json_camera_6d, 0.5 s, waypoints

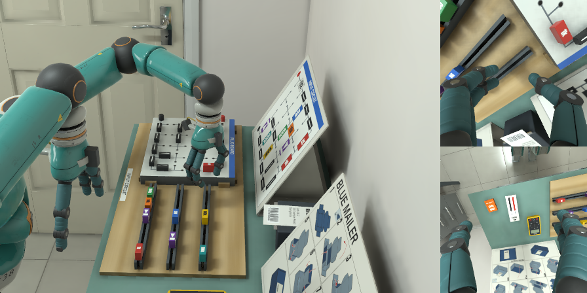R -239 112 1014, -2 85 52, 16 -51 84, 126, tips 0 -75 146, 12 74 147, -12 74 147. L -31 71 1496, -2 86 50, 71 -34 62, 46, tips 0 32 145, 12 -31 146, -12 -31 146. Base. Camera 931, 2 -85 -52
{"right": {"position": [-0.239, 0.112, 1.014], "rotation": [-0.987, -0.097, 0.131, 0.163, -0.510, 0.845], "gripper": 0.126, "thumb": [0.000, -0.075, 0.146], "index": [0.012, 0.074, 0.147], "middle": [-0.012, 0.074, 0.147]}, "left": {"position": [-0.031, 0.071, 1.496], "rotation": [-0.705, -0.371, 0.605, 0.709, -0.341, 0.617], "gripper": 0.046, "thumb": [0.000, 0.032, 0.145], "index": [0.012, -0.031, 0.146], "middle": [-0.012, -0.031, 0.146]}, "base": [0.000, 0.000, 0.000]}

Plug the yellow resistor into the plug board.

{"right": {"position": [-0.239, 0.113, 1.014], "rotation": [-0.987, -0.098, 0.131, 0.163, -0.510, 0.844], "gripper": 0.126, "thumb": [0.000, -0.075, 0.146], "index": [0.012, 0.074, 0.147], "middle": [-0.012, 0.074, 0.147]}, "left": {"position": [-0.034, 0.112, 1.429], "rotation": [-0.218, -0.504, 0.836, 0.976, -0.097, 0.195], "gripper": 0.046, "thumb": [0.000, 0.032, 0.145], "index": [0.012, -0.030, 0.146], "middle": [-0.012, -0.030, 0.146]}, "base": [0.000, 0.000, 0.000]}
